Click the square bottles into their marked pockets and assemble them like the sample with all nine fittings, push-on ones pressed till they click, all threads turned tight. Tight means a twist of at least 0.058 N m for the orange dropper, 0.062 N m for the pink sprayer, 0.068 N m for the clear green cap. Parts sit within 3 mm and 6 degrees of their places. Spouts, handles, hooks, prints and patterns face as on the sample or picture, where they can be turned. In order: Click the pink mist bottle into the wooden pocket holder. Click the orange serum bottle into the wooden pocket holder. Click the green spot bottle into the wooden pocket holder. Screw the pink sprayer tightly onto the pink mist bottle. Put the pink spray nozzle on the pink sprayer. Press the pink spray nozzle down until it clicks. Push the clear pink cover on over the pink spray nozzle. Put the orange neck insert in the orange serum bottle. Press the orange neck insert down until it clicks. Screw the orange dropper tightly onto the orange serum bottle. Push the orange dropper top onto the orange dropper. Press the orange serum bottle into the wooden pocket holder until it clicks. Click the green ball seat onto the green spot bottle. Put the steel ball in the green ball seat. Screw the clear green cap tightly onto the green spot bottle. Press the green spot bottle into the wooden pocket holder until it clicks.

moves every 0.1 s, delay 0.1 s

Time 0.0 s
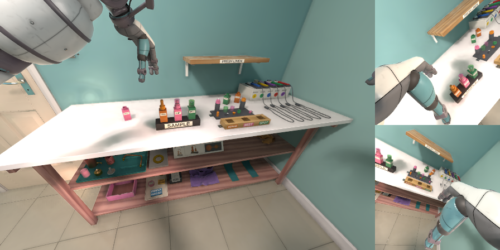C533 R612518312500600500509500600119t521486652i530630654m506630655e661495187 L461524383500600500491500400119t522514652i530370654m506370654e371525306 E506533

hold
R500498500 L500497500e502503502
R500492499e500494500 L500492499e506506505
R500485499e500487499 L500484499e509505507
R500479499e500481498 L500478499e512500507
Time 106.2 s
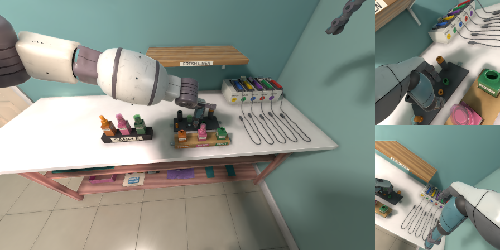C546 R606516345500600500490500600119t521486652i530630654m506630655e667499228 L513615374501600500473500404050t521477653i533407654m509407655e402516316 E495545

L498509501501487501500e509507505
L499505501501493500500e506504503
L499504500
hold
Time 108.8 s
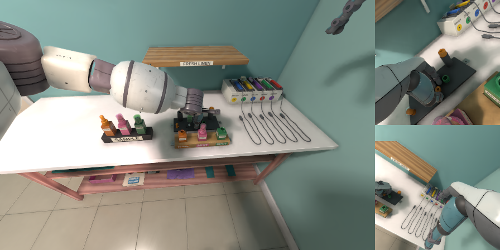C546 R606515345500600500490500600119t521486652i530630654m506630655e668499228 L513623376500600500489501401022t521463653i533421654m509420654e407523319 E495545

Lt501502501
L500503500500500501500t501503501i500499500
Lt500498501i500502501m500503501
L500503499t500496500i500503500m500504500
Li500504500m500505500
Lt500495500i500506500m500505500
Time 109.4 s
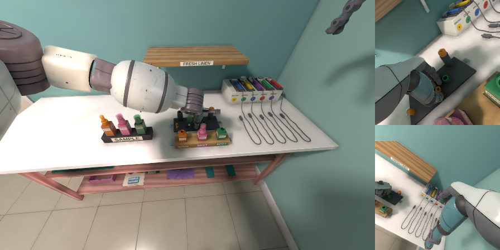C545 R606515345500600500490500600119t521486652i530630654m506630655e668499228 L513623376500600500489500401020t521462653i533422655m509422655e407522319 E495545

Lt500495500m500505500
Lt500495500i500505500m500505500
Lt500498500i500506500m500505500
Lt500496499i500501499m500501499
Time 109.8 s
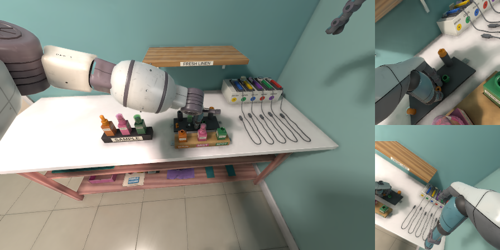C545 R606515345500600500490500600119t521486652i530630654m506630655e668499228 L513623375500600500489500401012t521460654i534427655m509428655e407522319 E495545

L500499500500501500500
L499493500500503500500e498493498
Re500500500 L497481498501509500500e489484493
L494470493501517500500e479477487
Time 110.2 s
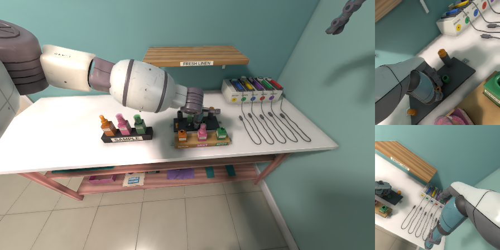C546 R606515345500600500490500600119t521486652i530630654m506630655e668499228 L513622375499600500487500401012t521459654i534427654m509428654e407521319 E495545

L487463484500524499500e467472479
L480461475499528499500
L474465465499530499500
L471471460499530499500e452475463
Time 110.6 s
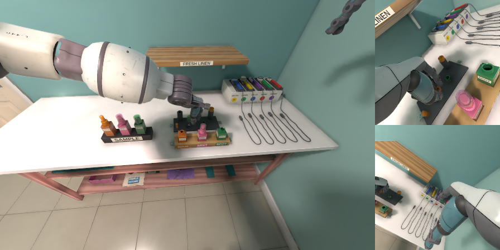C546 R606516345499600500490500600119t521486652i530630654m506630655e668499228 L508609370499600501458501409012t521459654i534427654m509427654e395511311 E495545

L472481459499528499500e459479465
L476489463499526500500
L482497470499519500500
L487502479
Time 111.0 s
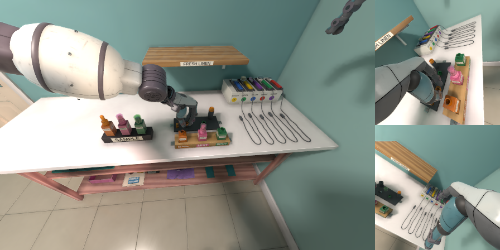C546 R606515345499600500490500600119t521486652i530630654m506630655e668499228 L497600354500600502427501432012t521459654i534427654m509427654e378503298 E495545

L492505487498503500500
L496505494
hold
hold
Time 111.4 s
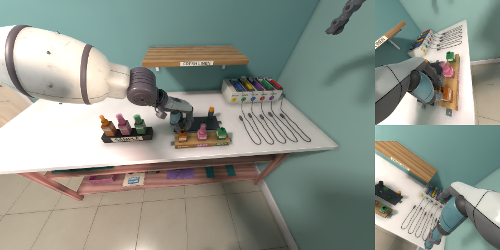C546 R606515345500600500490500600119t521486652i530630654m506630655e668499228 L494601348500600501421501439012t521459654i534427654m509427654e373504294 E495545

hold
hold
L500502499502500502500
L501504498503500503500
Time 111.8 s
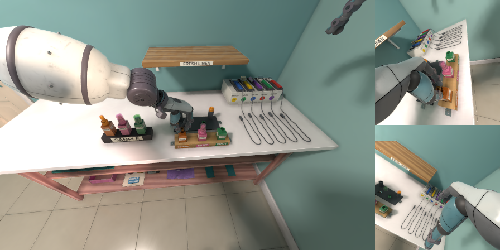C546 R606515345500600500490500600119t521486652i530630654m506630655e668499228 L494601348500600500421500439012t521459654i534427654m509427654e373504294 E495545

L501506498
L501507499
L499508500e501503502
L499508501e501502502
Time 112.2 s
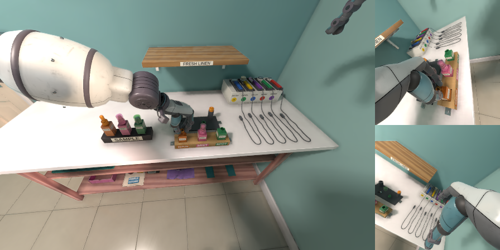C546 R606515345500600500490500600119t521486652i530630654m506630655e668499228 L494604347497600503421500439011t521459654i534427654m509427654e374504295 E495545

L500505500
hold
hold
hold
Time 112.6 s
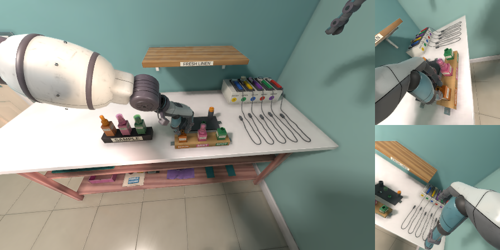C546 R606516345500600500490500600119t521486652i530630654m506630655e668499228 L494605347498600503421500439011t521459654i534427654m509428654e375505295 E495545

Lt501499500m500501500
Lt501500500i500501500m500501500
Lt500501500i500499500m500499500
hold
Lt500501500i500498500m500498500
Lt500502500i500498500m500498500
Lt500505500i500495500m500494500
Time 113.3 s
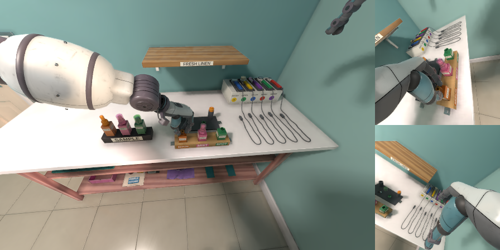C546 R606516345500600500490500600119t521486652i530630654m506630655e668499228 L494605347498600503421500439014t521460654i534426654m509426654e374505295 E495545

Li500495500m500492500
hold
Li500498500m500498500
hold
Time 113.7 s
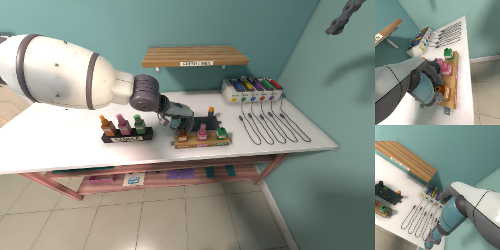C546 R606516345500600500490500600119t521486652i530630654m506630655e668499228 L494606347498600503421500439025t521465654i534421654m509419654e374505295 E495545

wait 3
L500495500
L500491501
L503489503499500499500
L506492506498500498500
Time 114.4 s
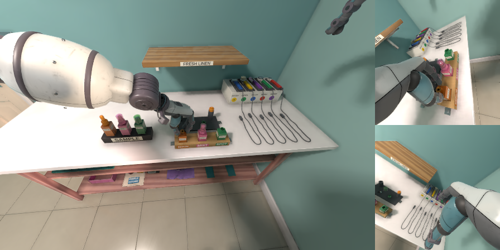C546 R606516345500600500490500600119t521486652i530630654m506630655e668499228 L494604347498600503421500439025t521465654i534420654m509419654e374504295 E495545

L511495509
L513498511e512497509
L510501508e509497507
L504503503e503500503
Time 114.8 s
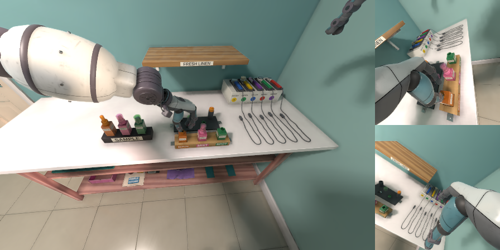C546 R606515345500600500490500600119t521486652i530630654m506630655e668499228 L498601350499600501421500439025t521465654i534420654m509419654e378503297 E495545

L500505500e501504502
L499507499e498504501
L499509500e499506502
L499513500t501501500e498507502
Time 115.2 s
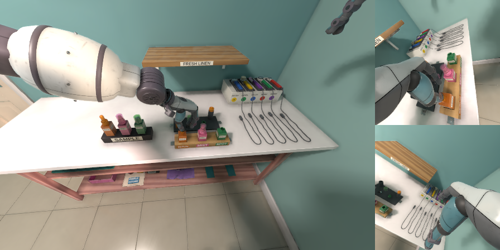C546 R606515345500600500490500600119t521486652i530630654m506630655e668499228 L499602351499600501421500439024t520464653i534420654m509419654e379503298 E495545

L499516500e499510503
L498518500e499511503
L498518501500500499500t503502500
Lt504503501
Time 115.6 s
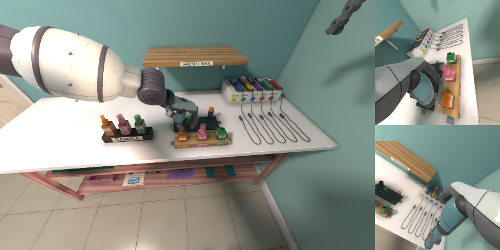C545 R606515345500600500490500600119t521486652i530630654m506630655e668499229 L498603352498600501421499438023t519463652i534420654m509419654e379503300 E495545

hold
Lt505503502
Lt505504502
L499515501t505507502i500497500m500497500
L499511501t505508503
L499506501t506509503
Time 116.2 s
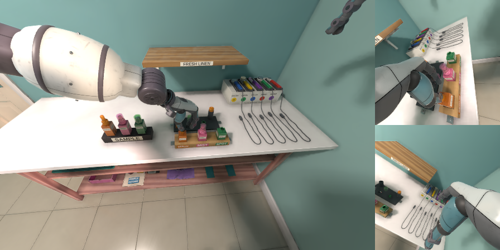C545 R606515345500600500490500600119t521486652i530630654m506630655e668499229 L498603352498600501421499438025t520464652i534418654m509418654e380503299 E495545

L499502501t506509503
L499499500t505509502
L500497499t505509502
L502496501
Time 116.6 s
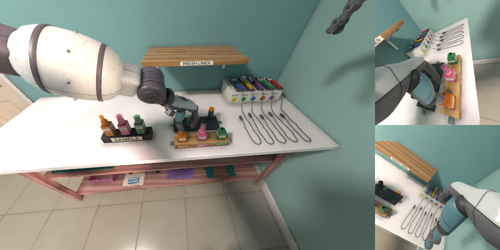C546 R606515344500600500490500600119t521486652i530630654m506630655e668499228 L498601351499600501421500439032t524469654i534417654m509416654e379503298 E495545

L506497506t500502500e505496503
L512497515t496496498
L518497523t495494498
L524497530
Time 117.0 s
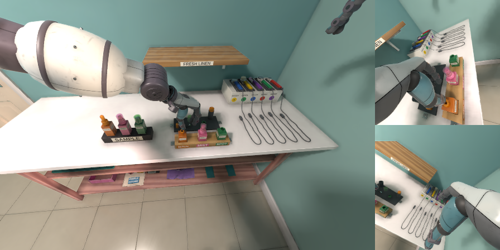C546 R606515345500600500490500600119t521486652i530630654m506630655e668499228 L502600355500600501421500438034t524471654i534417654m509416654e382502300 E495545

L530496536e532501521
L533496540e538502523
L535496541500499500500e540504523
L535497540e539508522
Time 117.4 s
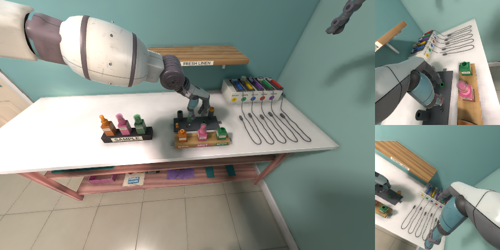C546 R606515344500600500490500600119t521486652i530630654m506630655e668499228 L514599370499600500421500439031t521468653i534417654m509416654e394502308 E495545

L535499540e538513521
L532501538e535514518
L529503533501499499500e534513516
L523504526
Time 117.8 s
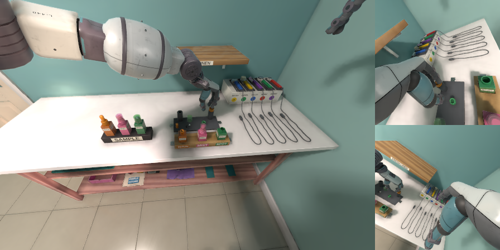C546 R606515344500600500490500600119t521486652i530630654m506630655e668499228 L527598385499600499422499438031t521468653i534417654m509416654e410507317 E495545

L516505518
L509505511
L504504505
L501503501501500500500
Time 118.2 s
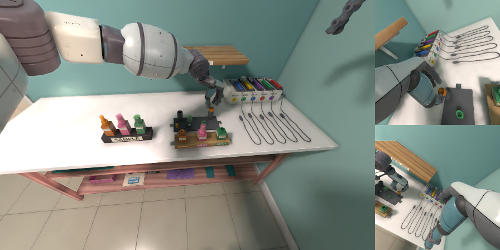C546 R606515345500600500490500600119t521486652i530630654m506630655e668499228 L533600392500600500422500437031t521468653i534417654m509416654e418512321 E495545

L500501500
hold
hold
L500506499
L500512499
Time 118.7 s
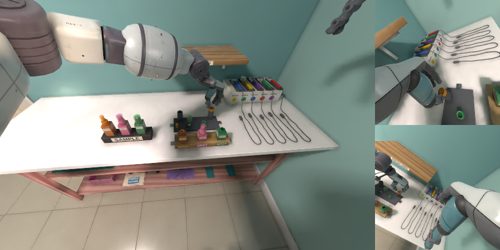C546 R606515345500600500490500600119t521486652i530630654m506630655e668499228 L534601393500600501422500437031t521468653i534417654m509416654e419512321 E495545

L500516499
L500515500e503505502
L500512500
L500507500
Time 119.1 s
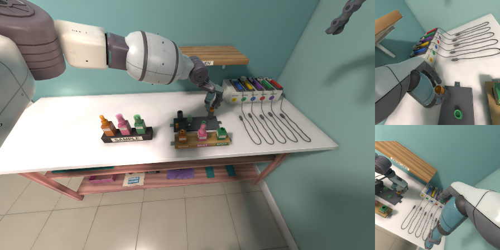C546 R606515345500600500490500600119t521486652i530630654m506630655e668499228 L534607392500600501422500437031t521468653i534417654m509416654e419515322 E495545

L500503500
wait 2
Lt500497500i500503500m500503500
Lt500496500i500504500m500505500
Lt500496500i500504500
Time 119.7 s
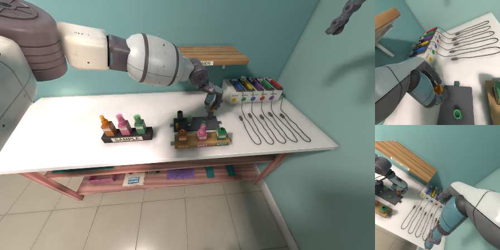C546 R606516345500600500490500600119t521486652i530630654m506630655e668499228 L534608392500600501422500437028t521467653i534418654m509418654e420515322 E495545

Lt500496500i500504500m500505500
Lt500496500i500504500m500505500
Lt500499500i500504500m500505500
Lt500499500i499500500m500500499
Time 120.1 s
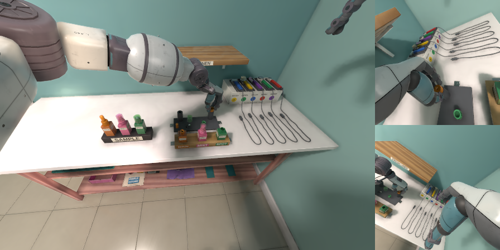C546 R606516345500600500490500600119t521486652i530630654m506630655e668499228 L534608392500600501422500437020t521463653i534423655m509423655e420515322 E495545

Lt501494498i499501499m500501498
Lt501489497i499503499m500502498
Lt501489497m500504499
L500497500i499505499
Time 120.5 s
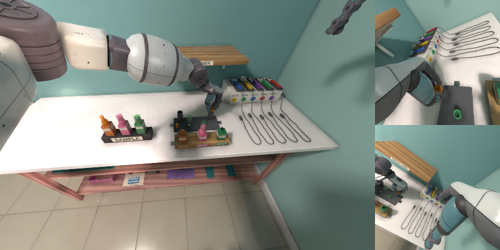C546 R606516345500600500490500600119t521486652i530630654m506630655e668499228 L534608392500600501422500437019t522462653i534422655m509423654e420515322 E495545

L500491500
L500481500m500505498
L500471500e498485496
L496466495500497500500
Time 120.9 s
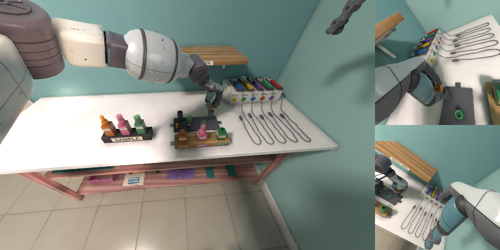C546 R606516345500600500490500600119t521486652i530630654m506630655e668499228 L533603392500600501422500437018t522461653i533422655m509423654e419514321 E495545

L490468487500492500500
L480475477500485500500
L471484468500480500500
L465490462500477500500e479458476
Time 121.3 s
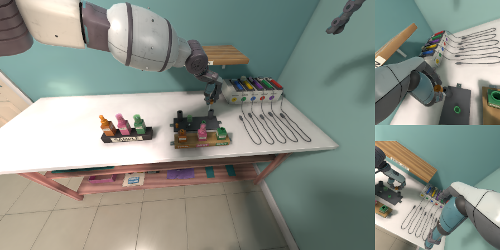C546 R606515344499600500490500600119t521486652i530630654m506630655e668499228 L528591386500600501432501427018t522462653i533423655m509423654e415501317 E495545

L464494460499477500500e477467477
L464494460499479500500e474479479
L465496459499480501500e467499484
L464495460499480501500e467504485
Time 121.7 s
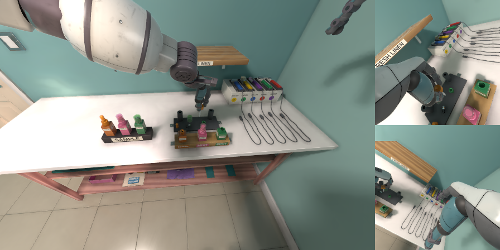C546 R606516345499600500490500600119t521486652i530630654m506630655e668499228 L514588370501600501457502410018t522462653i533423655m509423654e405488307 E495545

L464496460499479501500e473497484
L467496462499478501500e483488484
L472497466499478501500e488493489
L478499474499482501500e489504495
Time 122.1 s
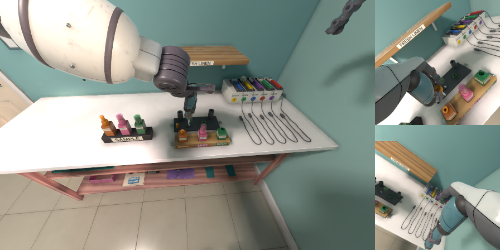C546 R606515345500600500490500600119t521486652i530630654m506630655e668499228 L500586354501600501486502401018t522462653i533423655m509423654e393487300 E495545

L485501483499488501500e491512500
L490503491499493501500e493510501
L495503496e498505501
L499501498e501502501
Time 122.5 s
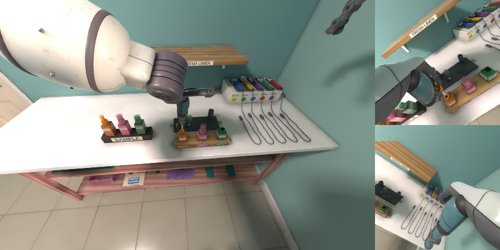C546 R606515345500600500490500600119t521486652i530630654m506630655e668499228 L494586347501600501502501400018t522462653i533423655m509423654e388490299 E495545

hold
L500500499
hold
hold
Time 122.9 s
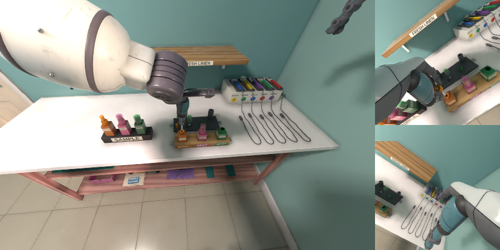C546 R606515345500600500490500600119t521486652i530630654m506630655e667499228 L494587347500600501502501400018t522462653i533423655m509423654e388490299 E495545

hold
hold
L500502500501500499500
L499503500502500498500
L499506500501500498500
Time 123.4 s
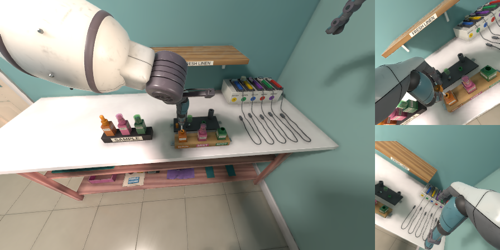C546 R606515345500600500490500600119t521486652i530630654m506630655e668499228 L494587347501600501501501400018t522462653i533423655m509423654e388491299 E495545

L499507500500499499500
L500509500500493499500
L501511500500486500500t500491498i500505498m500504499e517502512
L502516500500477500500e528503519
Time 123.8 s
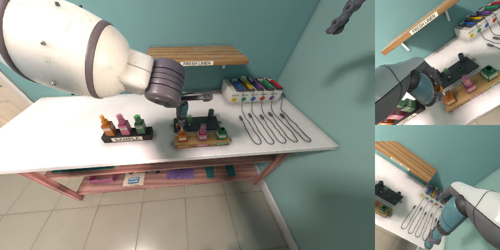C546 R606515345500600500490500600119t521486652i530630654m506630655e668499228 L494590347503600502505502400018t522462653i533423655m509423654e387493300 E495545

L502520500500472500500e536506523
L501523500500469501500e539510525
L501522501500469501500e539513524
L501519500500472501500e533512520
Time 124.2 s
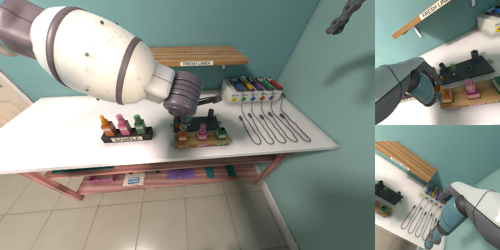C546 R606515345500600500490500600119t521486652i530630654m506630655e668499228 L494597347502600503540502408018t521462653i534423654m509423654e399496308 E495545

L501515500501478501500
L501511500500483501500
L500508500500488501500
L500505500500493500500
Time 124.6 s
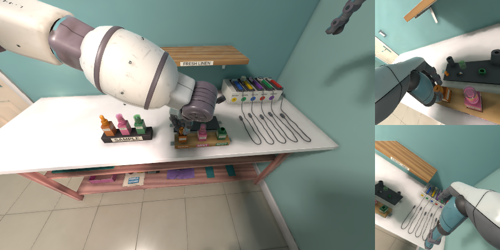C546 R606515345500600500490500600119t521486652i530630654m506630655e668499228 L494604347501600504568502426018t521462653i534423654m509423654e410501315 E495545

hold
hold
hold
Le495512502
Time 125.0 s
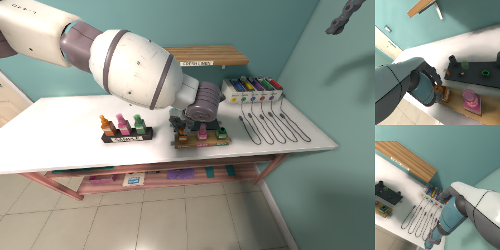C546 R606515345500600500490500600119t521486652i530630654m506630655e668499228 L494604347501600504572502431018t520462653i534423654m509423654e411502316 E495545

Le489526504
L500502500e486536505
Lt503491498i499504499m499505498e486536504
Le488537504
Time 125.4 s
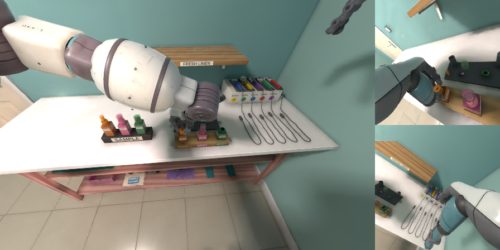C546 R606515345500600500490500600119t521486652i530630654m506630655e668499228 L495604347501600504572502431018t520462653i534423654m509423654e408510317 E495545

Le490538503
Le491535501
Le495525501
hold
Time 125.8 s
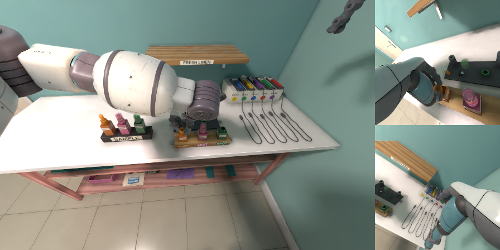C546 R606515344499600500490500600119t521486652i530630654m506630655e667500228 L494604347501600503572502431018t522461653i534423654m508423654e403524318 E495545

hold
hold
hold
hold
L500502500500507500500e495488497
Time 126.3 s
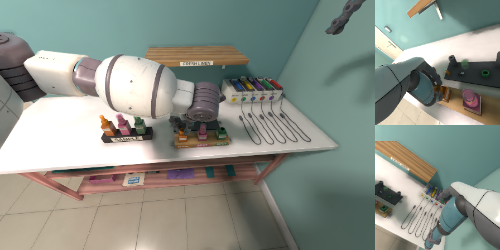C546 R606515345500600500490500600119t521486652i530630654m506630655e668499228 L494605347501600504572502431018t522461653i534423654m508424654e403527318 E495545

L500502500500516500500e491476493
L499501500500527500500
L499502500500537500500
L497502501500545500500
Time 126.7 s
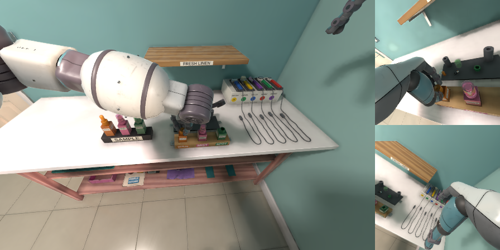C545 R606515344499600500490500600119t521486652i530630654m506630655e667499228 L494604347501600503552502414018t522461653i534423654m508424654e399520316 E495545

L497502501500550500500
L498502500500552499500t500491498m500504499e446502465
L498502500499552499500
L498502501500548499500e461497469
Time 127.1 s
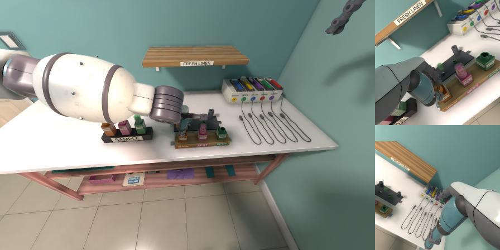C546 R606515345499600500490500600119t521486652i530630654m506630655e668499228 L494605347501600502486502401018t522461653i534423654m508424654e381520305 E495545

L498502501500544498500
L499502501499539498500e484489483
L499502502499533498500
L500502502500529499500
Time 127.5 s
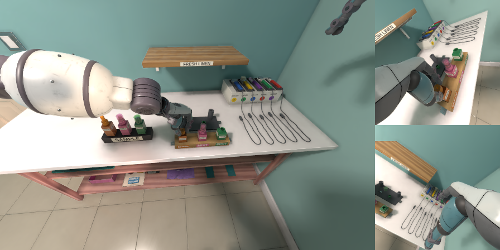C545 R606515345500600500490500600119t521486652i530630654m506630655e668499228 L494605348502600500433501425018t522461653i534423654m508424654e370517295 E495545

L500502501500527499500
L499502501499526499500
L499502502499526499500
L500502502500526499500e496531504
